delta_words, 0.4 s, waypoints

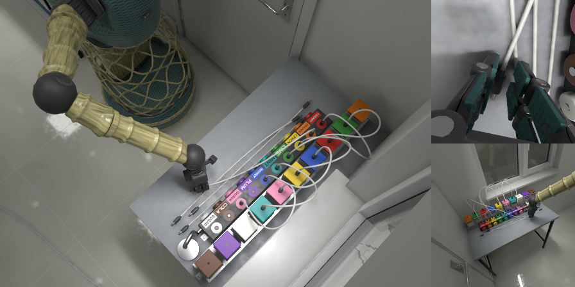R -94 1591 364, 7 98 -19, 33 -20 -92, 22. Base. Camera 1630, -2 95 32, 100 2 0

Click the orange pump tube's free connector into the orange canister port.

R right 1 down 17 near 3 tipaway 0 B500500500
